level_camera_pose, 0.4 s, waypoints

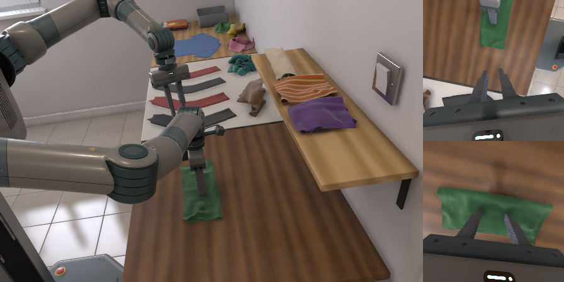R -118 754 850, -1 100 0, 13 0 -99, 60. L -183 597 1067, 8 98 -16, -90 0 -43, 28. Base. Camera 1528, -6 56 82, 99 11 0
R470688463499600500513500401060 L454649517508598484410500457028 B500500500

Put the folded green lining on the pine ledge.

R470690463
